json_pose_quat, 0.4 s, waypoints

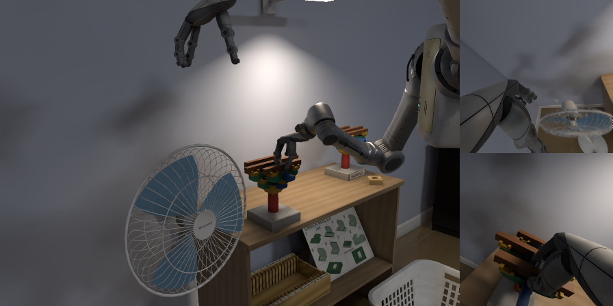R 544 -209 242, 20 10 -97, 80 -59 11, 19, tips 15 32 135, 26 66 136, 7 67 135, -11 47 60. L 600 271 629, 0 0 -100, -100 0 0, 104, tips 9 10 133, 25 -112 135, 6 -113 135, -11 -113 131. Base. Camera 272 1029 629, 35 -90 -26, -94 -35 -5
{"right": {"position": [0.544, -0.209, 0.242], "rotation": [0.001, 0.884, 0.453, 0.115], "gripper": 0.019, "thumb": [0.015, 0.032, 0.135], "index": [0.026, 0.066, 0.136], "middle": [0.007, 0.067, 0.135], "ring": [-0.011, 0.047, 0.060]}, "left": {"position": [0.600, 0.271, 0.629], "rotation": [0.001, 0.707, -0.707, -0.001], "gripper": 0.104, "thumb": [0.009, 0.010, 0.133], "index": [0.025, -0.112, 0.135], "middle": [0.006, -0.113, 0.135], "ring": [-0.011, -0.113, 0.131]}, "base": [0.000, 0.000, 0.000]}

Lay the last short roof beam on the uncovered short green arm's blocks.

{"right": {"position": [0.544, -0.210, 0.243], "gripper": 0.024, "thumb": [0.015, 0.031, 0.135], "index": [0.026, 0.072, 0.136], "middle": [0.007, 0.071, 0.135], "ring": [-0.011, 0.044, 0.069]}}
